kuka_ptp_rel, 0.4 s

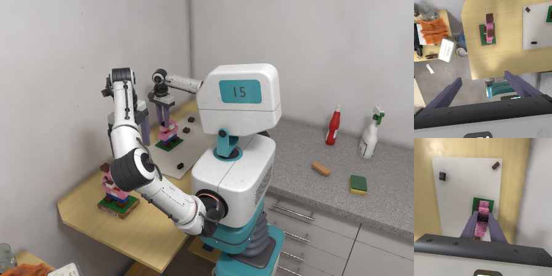R joints 107 38 -95 56 -82 102 -65, 579 -348 146, 0 0 -100, 99 -14 0, 31. L joints 161 30 -118 87 148 -109 51, 329 174 379, 0 0 -100, 0 -100 0, 128. Torso joints 342. Base. Camera -286 838 1004, 39 -74 -55, -89 -46 0

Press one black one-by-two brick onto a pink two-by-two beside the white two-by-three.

R: PTP_REL {A1 1.36, A2 0.26, A3 0.55, A4 0.84, A5 0.02, A6 0.60, A7 0.67}
R: GRIP(40.8)
L: PTP_REL {A1 0.26, A2 0.35, A3 0.02, A4 0.37, A5 0.04, A6 -0.01, A7 0.10}
